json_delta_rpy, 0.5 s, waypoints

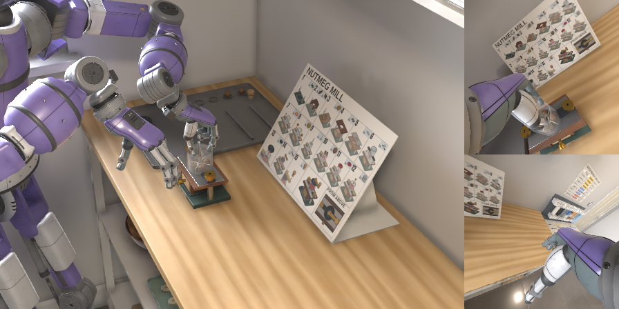R 457 -154 315, 0 0 -100, 100 0 0, 96, tips 15 -12 123, 21 106 124, 4 106 125, -13 107 122. L 408 224 133, 0 0 -100, -71 -70 0, 11, tips 15 -29 124, 15 -67 125, 7 -43 71, -10 -41 63. Base. Camera 1050 -1220 1120, -31 79 -54, 93 36 0

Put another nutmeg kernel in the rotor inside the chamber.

{"right": {"rotation": {"roll": 0.0, "pitch": -0.1, "yaw": 0.0}}, "left": {"position": {"x": -11.4, "y": 21.4, "z": 18.2}, "rotation": {"roll": -0.4, "pitch": -1.0, "yaw": 4.3}, "grip": 0.21, "thumb": {"thumb_x": 0.0, "thumb_y": 6.0, "thumb_z": 0.6}, "index": {"index_x": 0.1, "index_y": -3.9, "index_z": -0.1}, "middle": {"middle_x": -0.7, "middle_y": 0.2, "middle_z": 3.4}, "ring": {"ring_x": 0.0, "ring_y": 0.0, "ring_z": 3.0}}, "base": {"forward": 0.0, "left": -0.1, "turn_left": 0.0}}
